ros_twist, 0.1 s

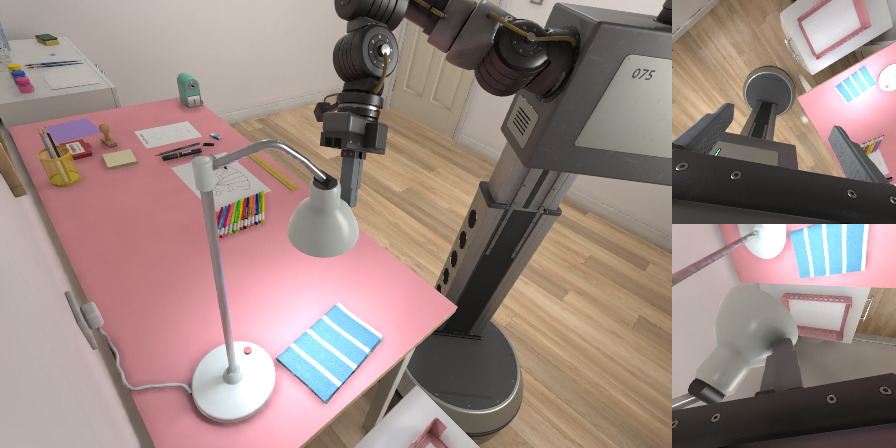R 339 -529 400, 51 2 -86, -70 59 -41, 0. L 379 -69 690, 0 0 -100, 0 -100 0, 110. Camera 792 -556 732, -76 2 -65, -6 99 11

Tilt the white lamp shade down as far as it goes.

right_twist: {linear: {x: -0.109, y: 0.021, z: 0.030}, angular: {x: 0.00, y: 0.00, z: 0.00}}
right_gripper: {position: 0.000}
left_twist: {linear: {x: 0.000, y: 0.000, z: 0.000}, angular: {x: 0.00, y: 0.00, z: 0.00}}
left_gripper: {position: 0.110}
